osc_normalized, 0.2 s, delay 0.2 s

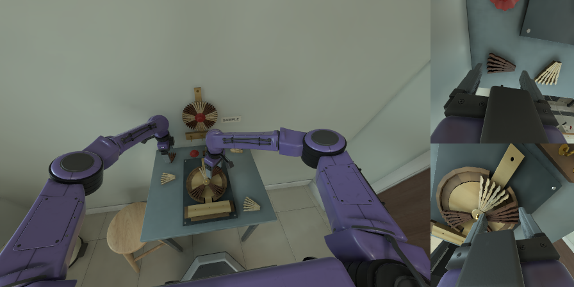R 514 -57 852, -2 3 -100, 71 -70 -4, 71. L 654 177 844, 0 0 -100, -100 3 0, 84. Base. Camera 129 -10 1460, 68 -9 -73, -13 -99 0

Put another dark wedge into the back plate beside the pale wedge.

[-0.013, 0.013, -0.029, 0.000, 0.000, 0.000, -0.31, 0.001, -0.003, -0.052, 0.000, 0.000, 0.000, -0.78, 0.000, 0.000, 0.000]
